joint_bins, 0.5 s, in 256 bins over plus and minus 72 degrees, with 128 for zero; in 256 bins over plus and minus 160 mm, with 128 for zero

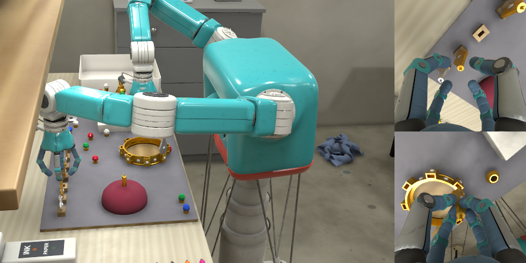R joints 118 55 -102 129 -73 63 89, 335 -139 110, -2 1 -100, -100 1 2, 18, tips 0 -15 122, 7 0 123, 0 16 123, -7 0 123. L joints 99 40 -87 66 -76 84 -46, 582 166 105, 0 0 -100, -3 -100 0, 39, tips 0 26 123, 26 0 123, 0 -26 123, -26 0 123. Torso joints 319. Base. Camera 485 1355 819, -19 -87 -45, -98 19 5

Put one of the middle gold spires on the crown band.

127 127 127 127 126 127 130 7 128 128 128 128 128 128 128 128 128 128 128 128 128 128 128 128 128 128 128 78 128 128 128 128 128 128 128 128 128 128 128 128 128 128 128 128
